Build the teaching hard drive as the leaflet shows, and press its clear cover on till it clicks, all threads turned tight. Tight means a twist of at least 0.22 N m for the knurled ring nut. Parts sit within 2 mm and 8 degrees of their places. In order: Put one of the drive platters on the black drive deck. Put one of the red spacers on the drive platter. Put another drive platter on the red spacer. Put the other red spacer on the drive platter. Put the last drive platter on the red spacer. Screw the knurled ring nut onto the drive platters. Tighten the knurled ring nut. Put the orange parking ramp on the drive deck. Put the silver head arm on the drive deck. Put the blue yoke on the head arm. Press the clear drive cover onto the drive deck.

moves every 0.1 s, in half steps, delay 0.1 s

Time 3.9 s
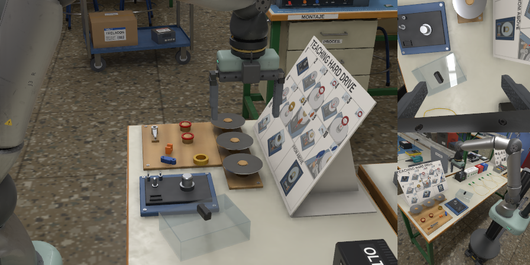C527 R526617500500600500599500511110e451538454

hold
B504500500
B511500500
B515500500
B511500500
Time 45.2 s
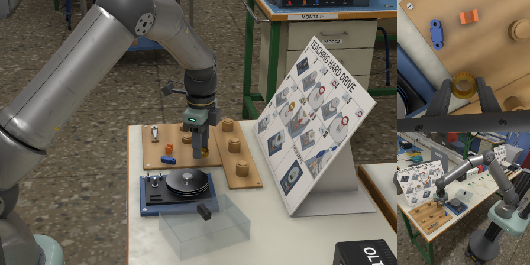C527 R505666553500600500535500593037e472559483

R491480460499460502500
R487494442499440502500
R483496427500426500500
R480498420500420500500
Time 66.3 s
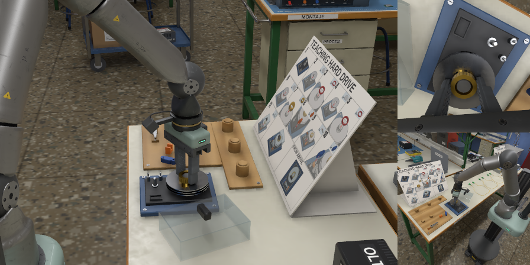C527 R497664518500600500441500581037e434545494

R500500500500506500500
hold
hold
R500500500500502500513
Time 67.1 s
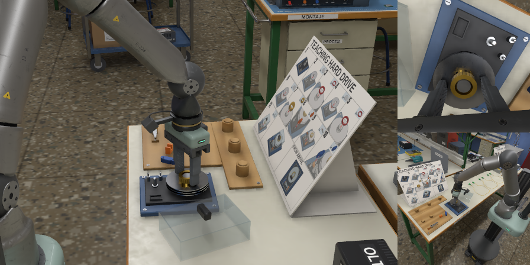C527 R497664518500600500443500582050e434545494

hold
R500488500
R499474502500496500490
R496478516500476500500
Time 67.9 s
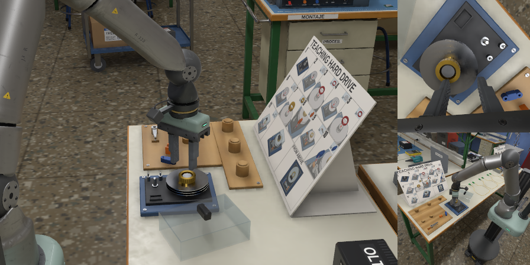C527 R495659527500600500414500551040e433544493

R482500571500398500500e513510509
R479502572500398500500
R481500573500398500500
R482500571502398501500
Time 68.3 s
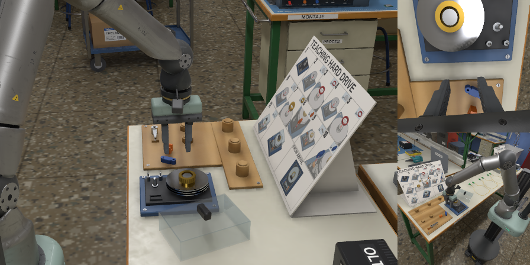C527 R490659543500600499403500474040e436546495

R482500571502398501500
R482502567500404500500
R484508559500414500500
R488514546500434500500
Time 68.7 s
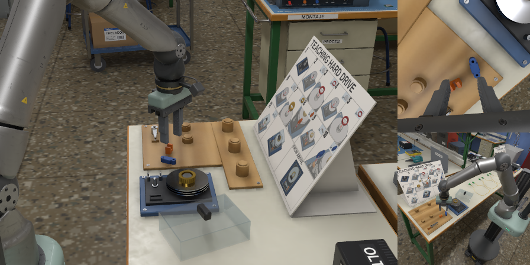C527 R486660559500600500448500415040e439550499

R494516530500458500500
R497510514502480501500
hold
R498500499
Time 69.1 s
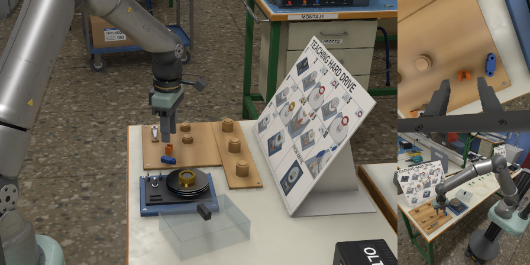C527 R485662564500600500473500404040e442553503

R497500501500500500500
hold
hold
R501520498500498500500
R501538498500496500500
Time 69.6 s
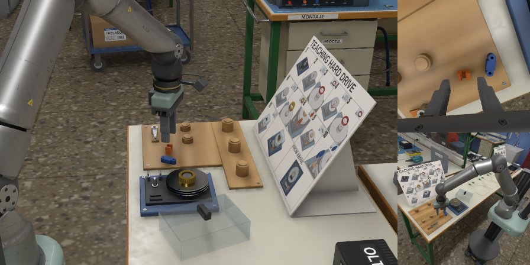C527 R485662564500600500473500404040e442553502

R500542500500496500500
R500534500
R501520498
hold
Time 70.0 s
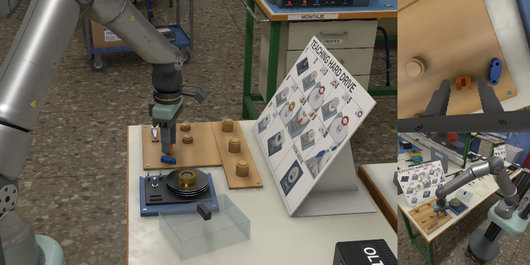C527 R485670564500600500476500403040e444557505

R500500500
hold
R500500500500500500474
hold
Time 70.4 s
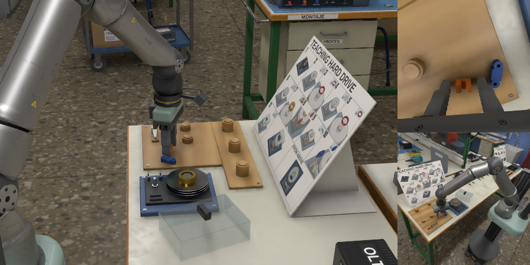C527 R485671564500600500476500403040e444557506

hold
hold
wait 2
R500490500
R500476500
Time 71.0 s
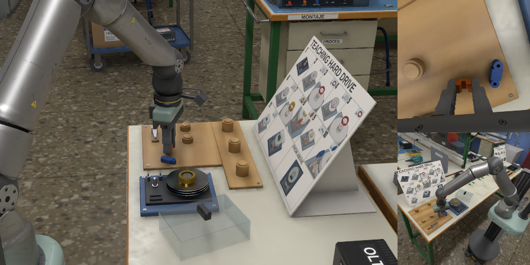C527 R485671564500600500476500403021e444557506

R500464500
R500458496500504500500
R497456474500516500500
R495460448500530500500e483462458
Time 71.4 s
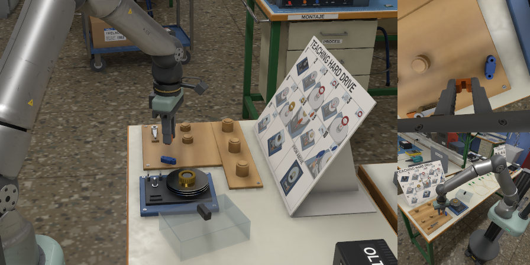C527 R485663563500600500473500404021e442554503

R494472423500546500500e479458449
R492484406500558500500e475458447
R488494395499564502500
R490498392497566501500
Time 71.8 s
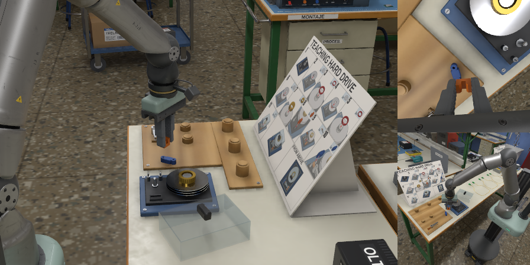C527 R483657545500600501439501421021e437544492

R492500393498566499500
R491500394500566500500
R491504399500562500500
R492510411499554502500
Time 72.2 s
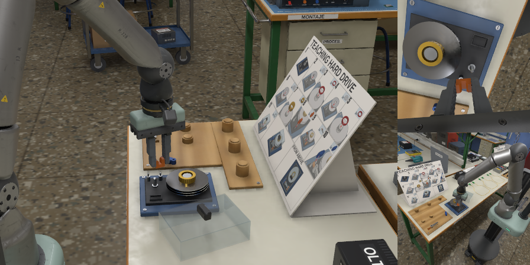C527 R481658520500600501408500461021e432537480

R494520432497542501500
R498530456498528499500
R497536479
R499534493500502500500
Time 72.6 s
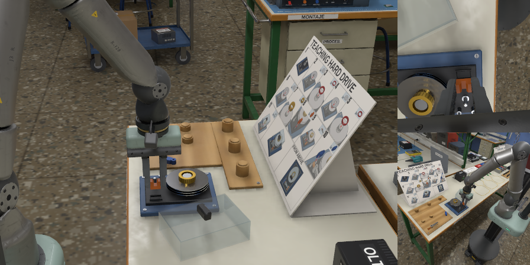C527 R480663507500600500401500488021e430535475

R500520500
R502506501500500500500
R500500500
hold
hold
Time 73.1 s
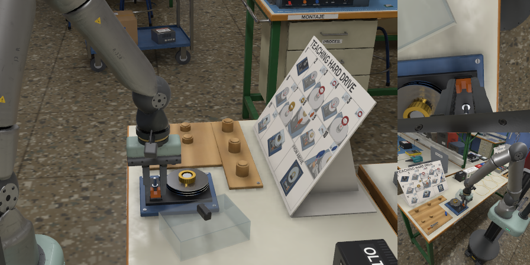C527 R480667507500600500401500489021e433537478

R500502500
R501504503
R501506503
R500508500
R500508500
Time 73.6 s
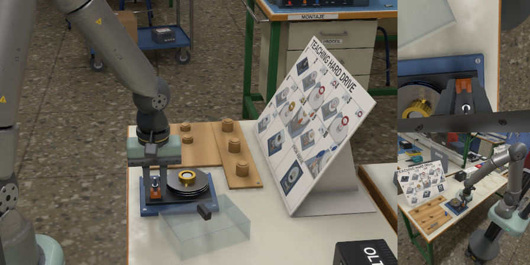C527 R480667507500600500401500489021e433537479

R500506500
hold
hold
R500502500500500500510
R500502500500500500509
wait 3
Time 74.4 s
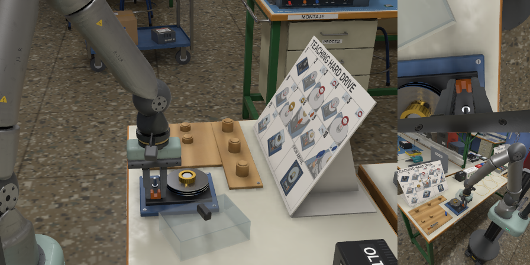C527 R480668507500600500401500488021e433537479

hold
hold
hold
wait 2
R501478498
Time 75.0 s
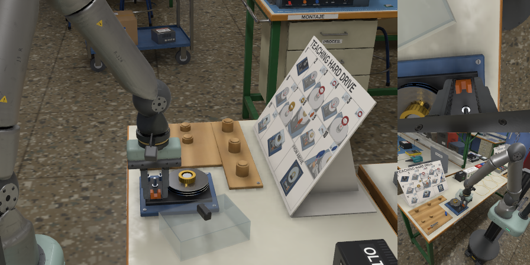C527 R480669507500600500401500489030e434538479

R501458503500500500506
R497458523
R496472547
R494484569
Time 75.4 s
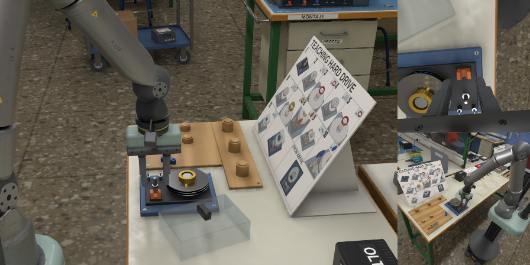C527 R480661511500600500401500489036e430535476

R493492584
R493496593
R493500597e504524549
R493500597e506526550
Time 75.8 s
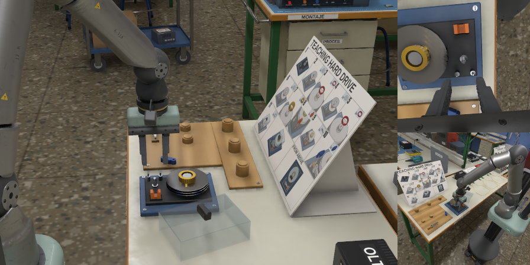C527 R479659530500600500401500489036e429538484

R494500596
R492500595
R492502595
R493500597
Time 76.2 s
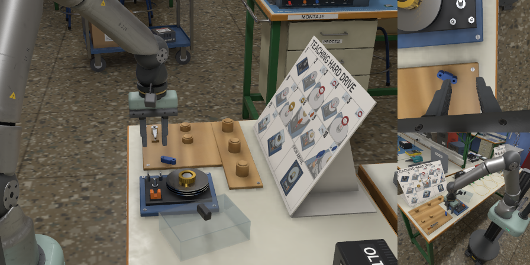C527 R477659551500600500401500489036e430545496

R493500597
R494500596
R495500594
R493504589
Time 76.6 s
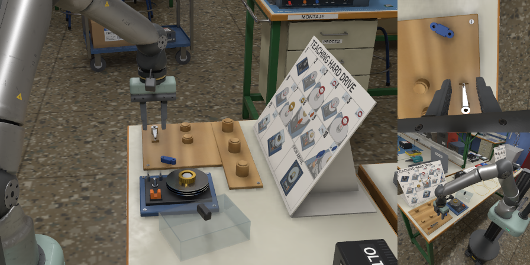C527 R475659573500600500401500489036e429554508

R492508581
R495512563
R498516539
R500512518
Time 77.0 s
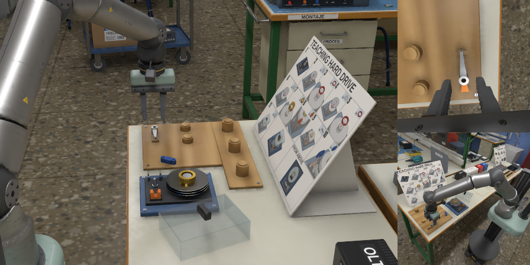C527 R474661588500600499401500488036e430565518

hold
R500500500
hold
R500502500
R499518497
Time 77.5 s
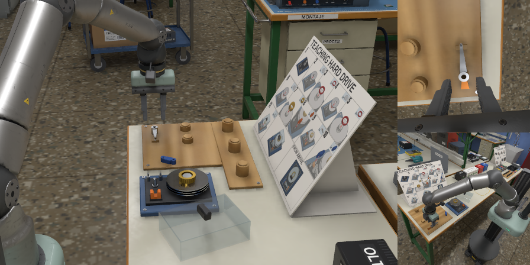C527 R474662590500600500401500488036e431567520

R499536497
R501540498
R500534500e510512507
R500518500
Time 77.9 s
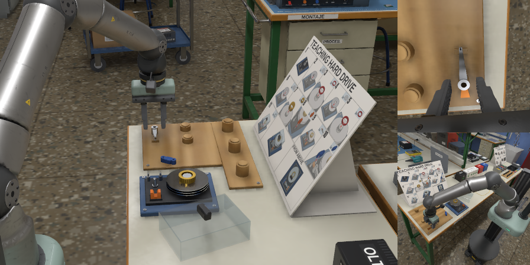C527 R474670590500600500401500489036e431569521

hold
hold
R500500500500500500474
hold
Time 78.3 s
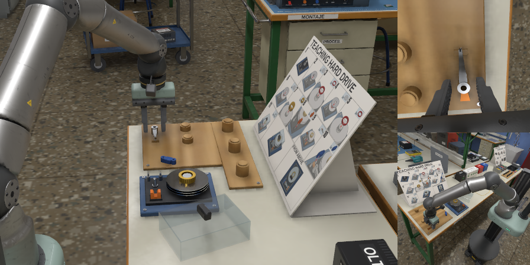C527 R474671590500600500401500488036e432570522

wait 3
R500500500500500500493
hold
hold
R500490500
R500476500
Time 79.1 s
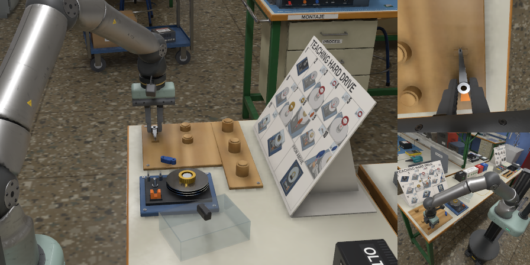C527 R474671590500600500401500488017e432570522

R500464500
R500456496
R502456474
R503460445
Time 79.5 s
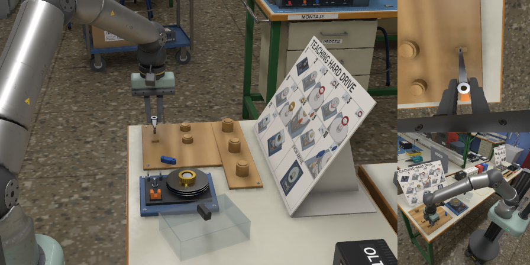C527 R474663589500600500401500488017e431566519

R505472420
R506484404
R507494394
R509498390
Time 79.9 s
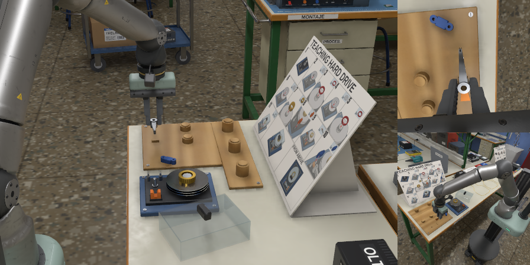C527 R475657573500600501401500488017e429554508

R509500390
R506500391
R507500389
R509500390
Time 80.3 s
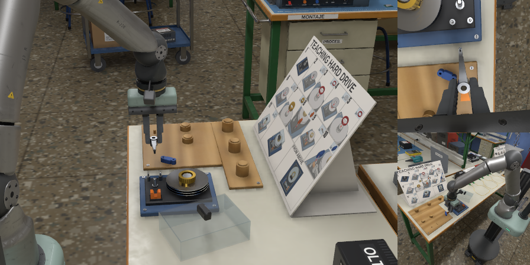C527 R477657545500600501401500488017e429544494

R507504398
R506510409
R506518431
R505522455e512498486
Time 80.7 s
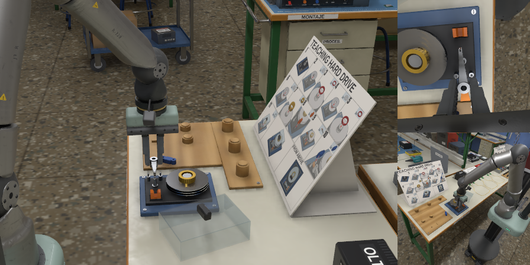C527 R478659524500600500401500488017e429538482

R502516479
hold
hold
hold
hold
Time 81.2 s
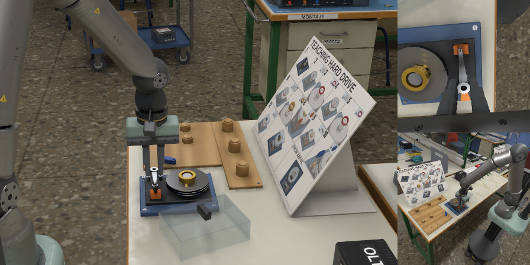C527 R479662519500600500401500488017e430537480

R500502500
R500504500
R500508500
R498510499
R498510499
